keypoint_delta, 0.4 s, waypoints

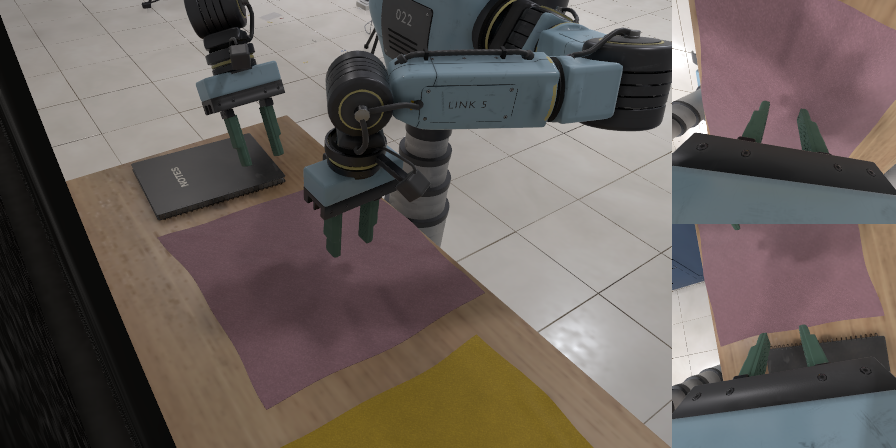R -97 464 694, 29 86 -42, -83 1 -55, 42. L 33 487 534, 0 100 1, -83 1 -56, 40. Camera 545, 2 65 76, 100 -3 0

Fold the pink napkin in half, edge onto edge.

R520516463486512517485511518 L543504390497501496505501500
